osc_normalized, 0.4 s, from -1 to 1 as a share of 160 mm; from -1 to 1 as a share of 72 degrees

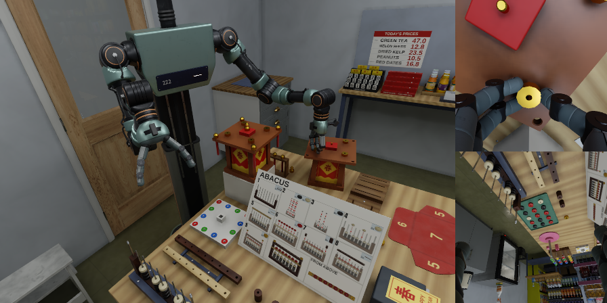R 541 -238 398, 56 0 -83, 0 100 0, 126, tips 0 -75 146, 12 74 147, -12 74 147. L 485 438 197, 0 0 -100, 91 -42 0, 15, tips 0 16 145, 12 -16 146, -12 -15 147. Base. Camera 1142 -350 795, -76 39 -52, 50 86 -8

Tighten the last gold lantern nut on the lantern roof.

[0.000, 0.000, 0.000, 0.000, 0.000, 0.000, -1.00, 0.000, 0.000, 0.000, 0.000, 0.000, 0.000, 0.000, 0.000, 0.000, -0.010, -0.007, 0.002, 0.001, -0.004, -0.659, 1.00, 0.000, -0.014, -0.003, 0.000, 0.007, -0.002, 0.000, 0.006, -0.004, 0.000, 0.000, 0.000]
